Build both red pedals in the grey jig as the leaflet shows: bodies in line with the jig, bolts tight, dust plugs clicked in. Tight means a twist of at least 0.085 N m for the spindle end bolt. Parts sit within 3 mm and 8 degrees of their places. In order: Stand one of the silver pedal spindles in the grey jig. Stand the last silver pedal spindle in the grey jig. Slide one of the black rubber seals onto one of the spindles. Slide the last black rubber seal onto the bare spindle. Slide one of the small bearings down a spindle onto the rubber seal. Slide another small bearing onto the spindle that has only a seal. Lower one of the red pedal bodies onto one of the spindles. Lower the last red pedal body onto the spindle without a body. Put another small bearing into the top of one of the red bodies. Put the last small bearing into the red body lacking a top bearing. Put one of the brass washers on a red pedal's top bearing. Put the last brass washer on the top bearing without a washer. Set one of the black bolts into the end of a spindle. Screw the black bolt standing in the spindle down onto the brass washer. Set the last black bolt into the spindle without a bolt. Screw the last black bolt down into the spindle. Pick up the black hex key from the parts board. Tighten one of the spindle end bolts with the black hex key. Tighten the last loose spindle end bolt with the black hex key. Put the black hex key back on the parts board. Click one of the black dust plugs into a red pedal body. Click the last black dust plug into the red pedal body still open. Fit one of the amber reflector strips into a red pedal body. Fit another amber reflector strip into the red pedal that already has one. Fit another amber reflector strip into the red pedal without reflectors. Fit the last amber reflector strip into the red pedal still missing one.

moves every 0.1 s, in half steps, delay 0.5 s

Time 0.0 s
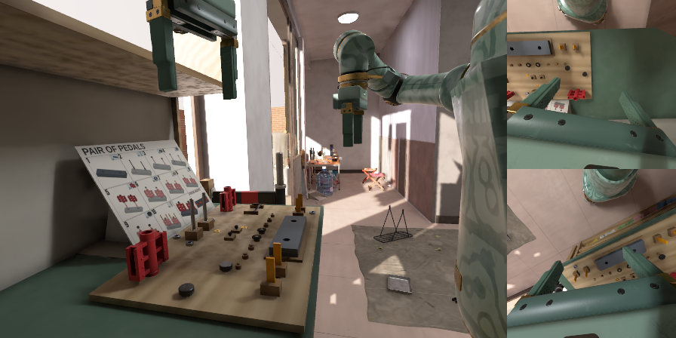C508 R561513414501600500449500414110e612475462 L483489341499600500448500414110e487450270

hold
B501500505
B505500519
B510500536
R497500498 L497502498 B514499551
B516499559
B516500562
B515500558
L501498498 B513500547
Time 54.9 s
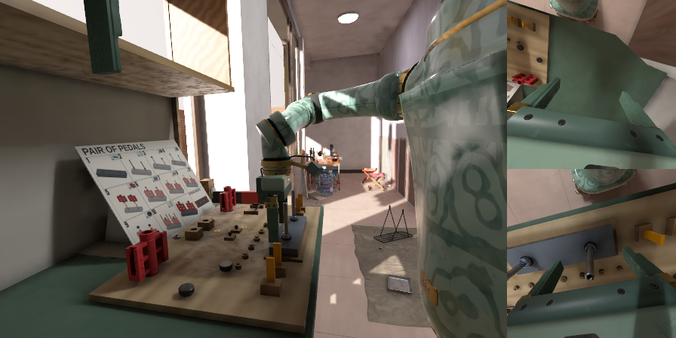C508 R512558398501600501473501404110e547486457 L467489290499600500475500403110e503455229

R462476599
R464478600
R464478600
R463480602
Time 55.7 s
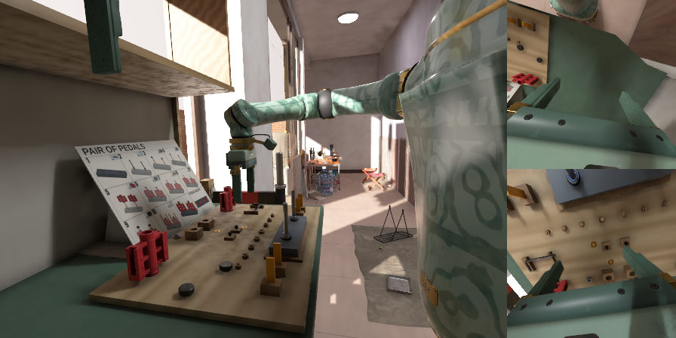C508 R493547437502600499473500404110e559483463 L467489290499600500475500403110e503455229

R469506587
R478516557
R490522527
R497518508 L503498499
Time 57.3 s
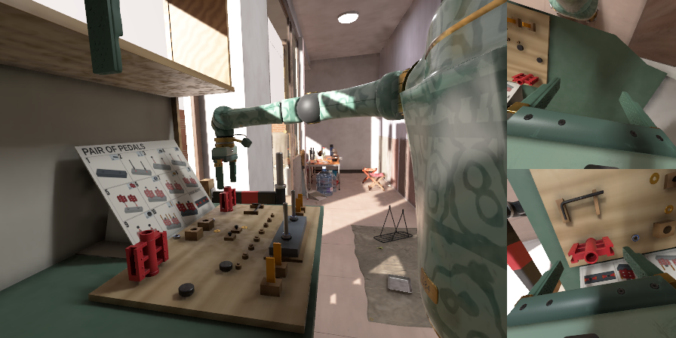C508 R478548479502600500473500404110e545486455 L467489290499600500475500403110e503455229

hold
hold
hold
R503498499500500500460
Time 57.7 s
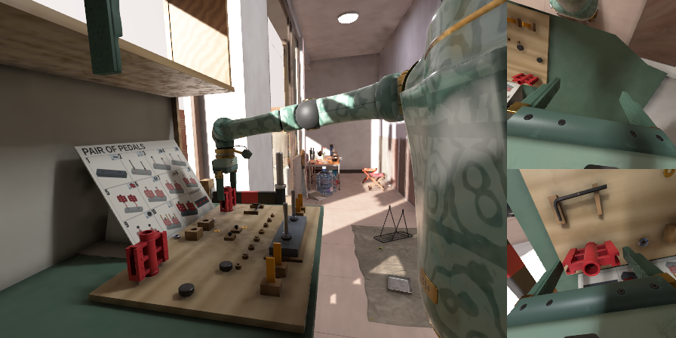C508 R478556479502600500473500404110e544491454 L467489290499600500475500403110e503455229

R503498499500500500460
R502498501500500500460
R500498500500500500490
R500496500500500500490
R501490498500500500490
R501488498
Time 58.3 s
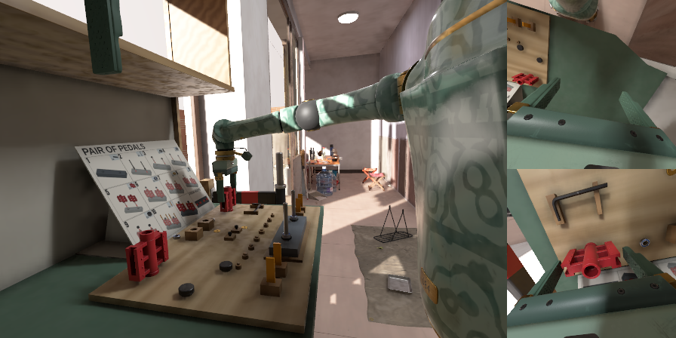C508 R478557479502600500473500404110e544491454 L467489290499600500475500403110e503455229

R500490500
R508480491
R524458473
R543444454
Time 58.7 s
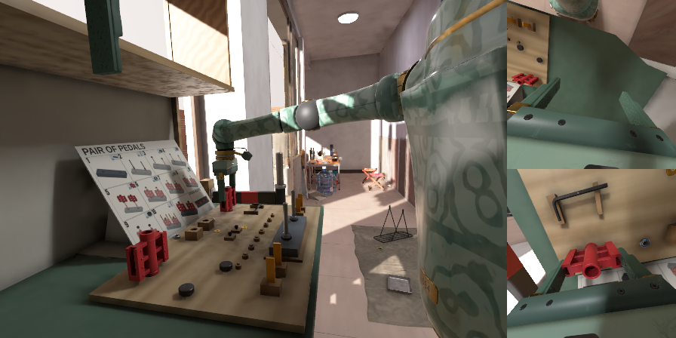C508 R478557479502600500473500404091e543491454 L467489290499600500475500403110e503455229

R558444437
R566448428498498499500e574464532
R568450425
R569452423
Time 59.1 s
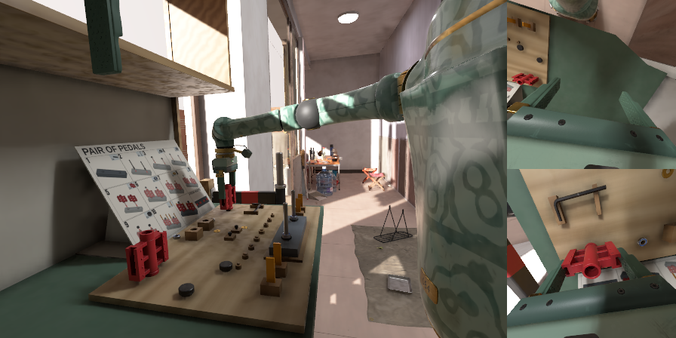C508 R478555478502600500473500404091e545490455 L467489290499600500475500403110e503455229

R570456421498498496500
R570460421
R570462421498498499500
R571462420498498499500
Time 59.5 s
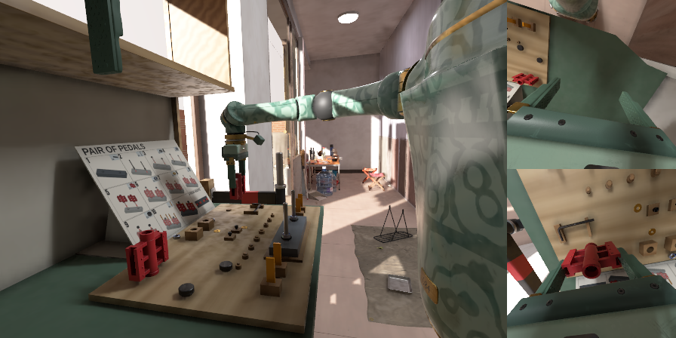C508 R489543466501600501474501404091e560483463 L467489290499600500475500403110e503455229

R573464421
R569472423499498497500
R563484429
R548498445
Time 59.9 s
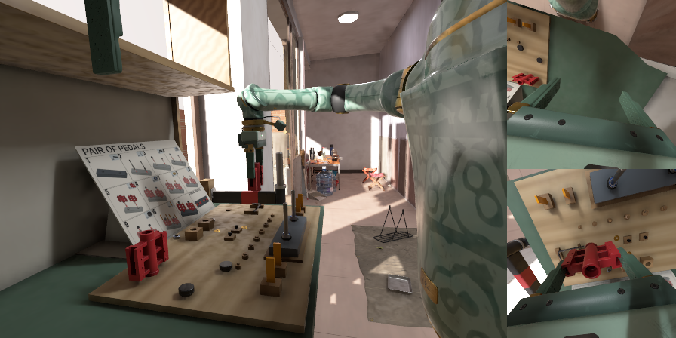C508 R504534449501600501475501403091e573479467 L467489290499600500476500403110e503455229

R528510470
R512514489
hold
hold
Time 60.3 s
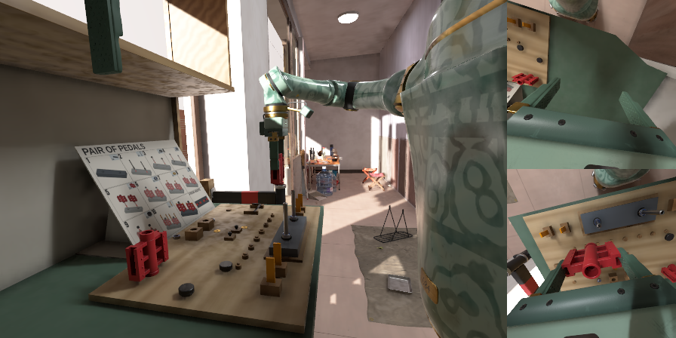C508 R519527433501600501476501403091e580477468 L467489290499600500475500403110e503455229

R501498498
hold
R501502498
R503506499500498500500
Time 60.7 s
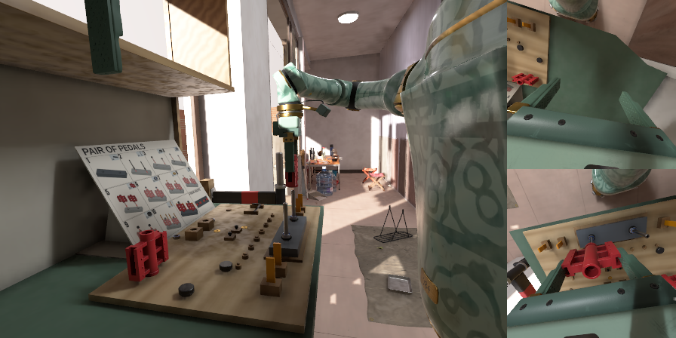C508 R526528425502600500476501403091e582478468 L467489290499600500475500403110e503455229

R503518499
R503534499
R502552501
R500570500499500502500
R501568498
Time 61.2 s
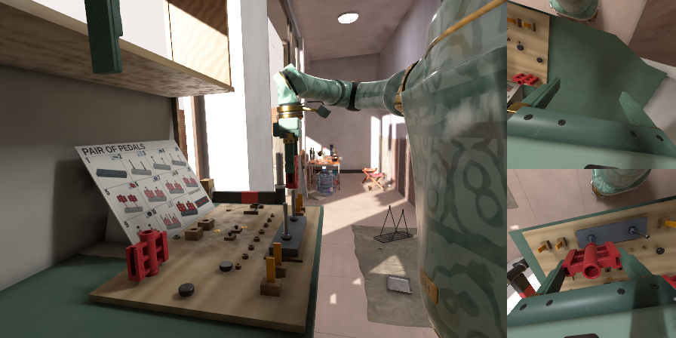C508 R526529425502600500476501403091e582478468 L467489290499600500475500403110e503455229

R503550499
R502530501
R500518500
R501510498
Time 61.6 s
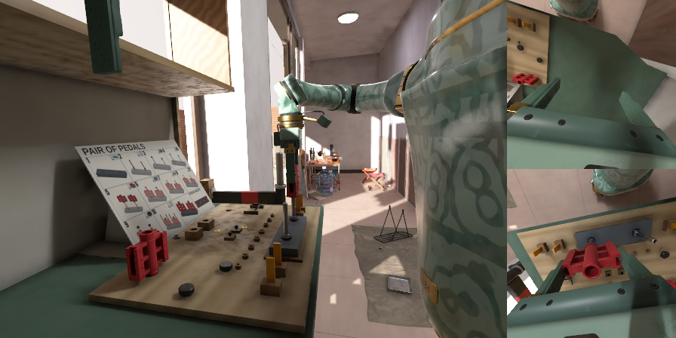C508 R526536425502600500477501403091e582480468 L467489290499600500475500403110e503455229

R501510498
hold
hold
R502506504
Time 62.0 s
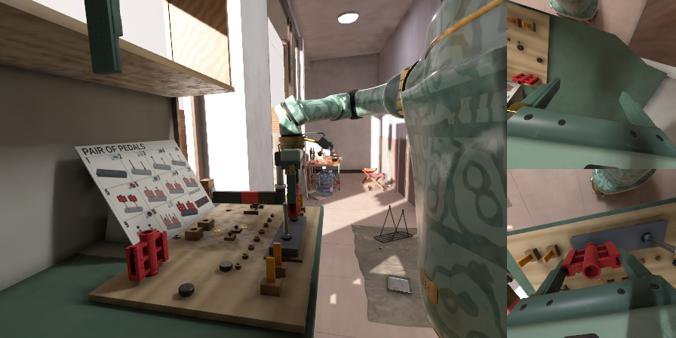C508 R526548425502600500477500403091e582484468 L467489290499600500475500403110e503455229

R501496506
R498490499
R494494494
R500496493
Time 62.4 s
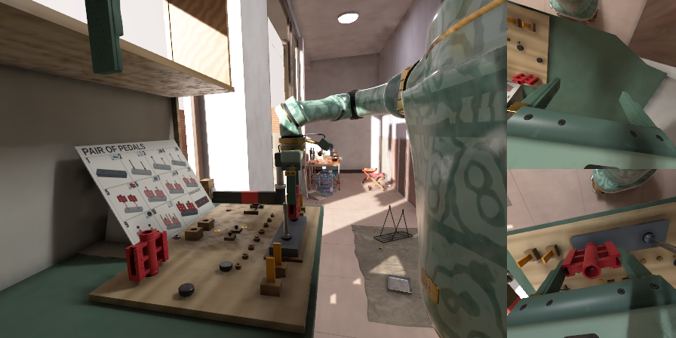C508 R526548425501600501477501403091e582484468 L467489290499600500475500403110e503455229

R506498494
R507498500
R502500504
R498504503
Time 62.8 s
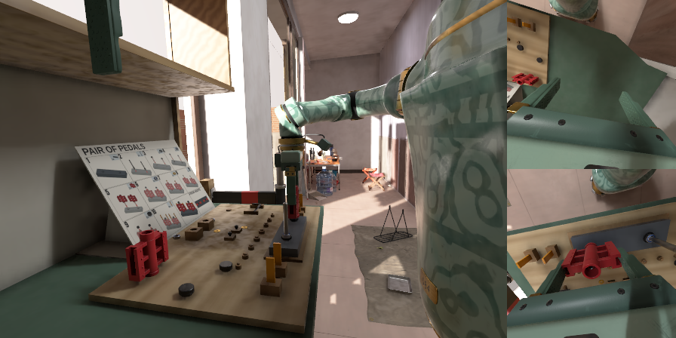C508 R526548425502600500477500403091e582484468 L467489290499600500476500403110e503455229

R498508499
hold
hold
hold
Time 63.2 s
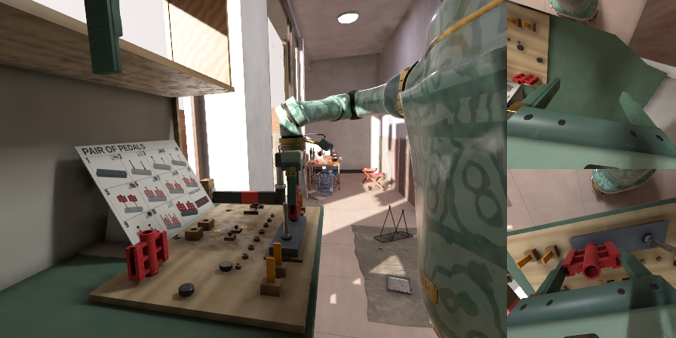C508 R527548425501600500477501403091e582484468 L467489290499600500475500403110e503455229

R500500500500500500514
R500500500500500500513
hold
hold
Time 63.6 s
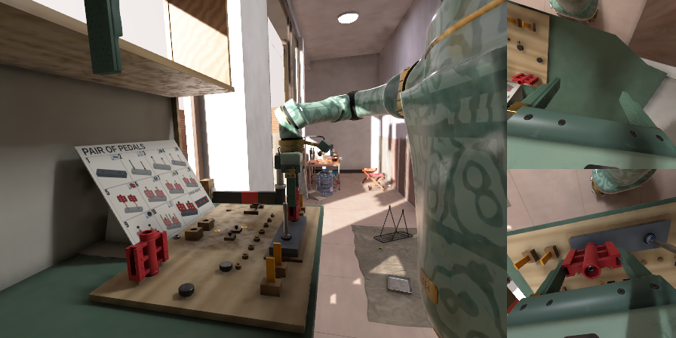C508 R526549425502600500477500403091e582485468 L467489290499600500475500403110e503455229

hold
R501492498
R501484498
R502472501
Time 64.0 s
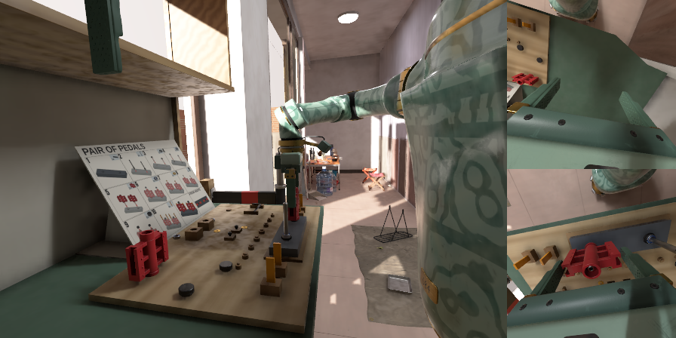C508 R526550425502600500477500403104e582485468 L467489290499600500475500403110e503455229

R500460500
R486458492
R466462479e455470493
R444472465e424468486
R426480452e405476478
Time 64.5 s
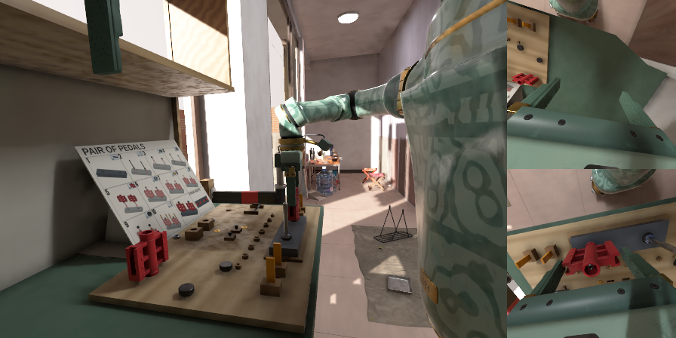C508 R526548425502600500477500403104e582484468 L467489290499600500475500403110e503455229

R416488445500502500500e397482469
R412490445
R416494445
R415498444499502502500
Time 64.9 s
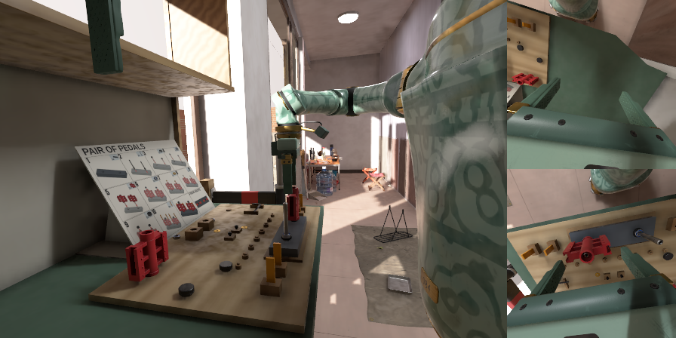C508 R523540423501600500477500403104e578480468 L467489290499600500476500403110e503454229

R412500445
R413500446
R413502446499502502500
R413504446
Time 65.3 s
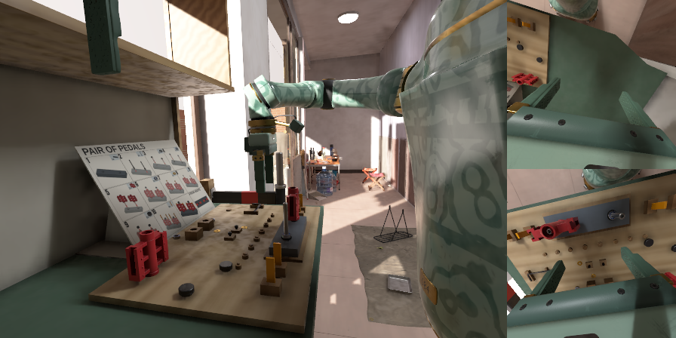C508 R505537413502600501476501403104e556475461 L467489290499600500475500403110e503455229

R415506447
R415508447
R415512447501502503500
R415514447
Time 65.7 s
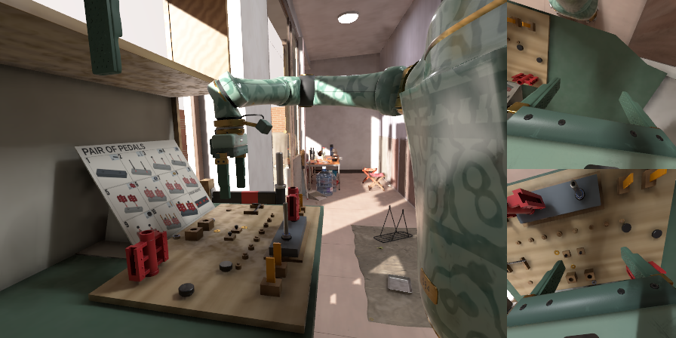C508 R486537401502600501475501403104e538474448 L467489290499600500475500403110e503455229

R420518450
R429526458
R451530472
R478528486
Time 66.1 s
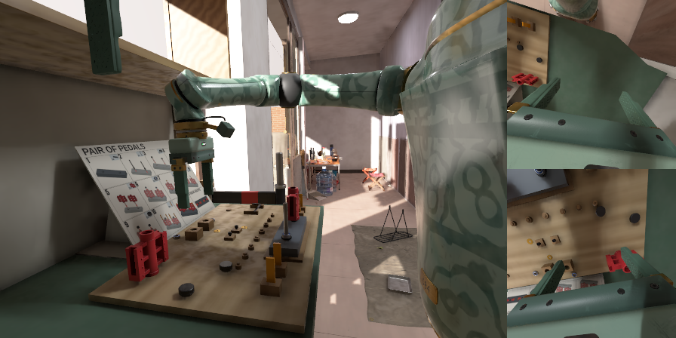C508 R467538389503600501474501403104e523476432 L467489290499600500476500403110e503455229

R494518499
R499508502
hold
hold
